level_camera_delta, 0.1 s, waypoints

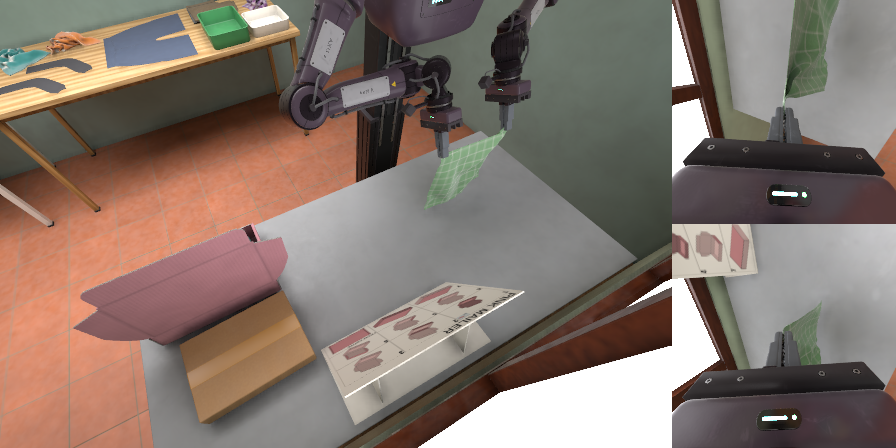R 271 604 643, 21 89 -41, -41 46 79, 2. L 475 604 748, 21 89 -41, -41 46 79, 2. Base. Camera 885, -4 83 56, 100 4 0

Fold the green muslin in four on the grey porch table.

R500500500501500501501 L500501500502500501498 B500501500
